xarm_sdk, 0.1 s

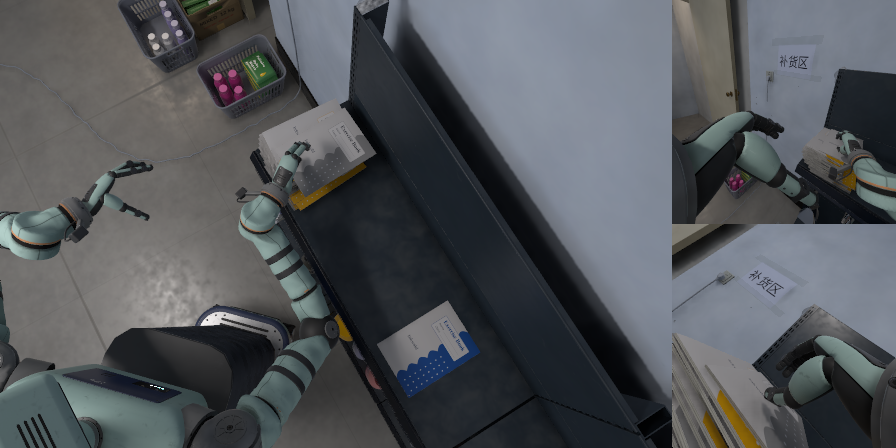R 648 -177 122, 71 -21 -67, 64 -19 74, 26, tips 13 20 105, 18 59 105, 3 59 105. L 438 73 282, 25 -75 -62, -97 -24 -10, 81, tips 13 10 103, 18 -89 104, 3 -89 105. Camera 296 -357 1182, 19 5 -98, 26 -97 0
right.set_servo_cartesian([647.9, -177.2, 122.1, 132.1, -0.1, 73.7])
right.set_gripper_position(275)
right.move_thumb(12.9, 20.0, 104.7)
right.move_index(18.0, 58.9, 105.3)
right.move_middle(3.5, 58.5, 105.2)
left.set_servo_cartesian([438.2, 72.7, 282.0, -171.0, -51.2, -83.3])
left.set_gripper_position(850)
left.move_thumb(12.7, 10.3, 103.3)
left.move_index(17.8, -89.0, 104.3)
left.move_middle(3.4, -89.5, 105.3)

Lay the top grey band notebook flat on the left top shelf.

right.set_servo_cartesian([602.7, -180.6, 120.5, 126.6, 0.1, 72.1])
right.set_gripper_position(272)
right.move_thumb(12.7, 19.5, 104.9)
right.move_index(18.0, 59.4, 105.1)
right.move_middle(3.6, 59.1, 104.9)
left.set_servo_cartesian([438.1, 72.3, 282.1, -170.9, -51.2, -83.3])
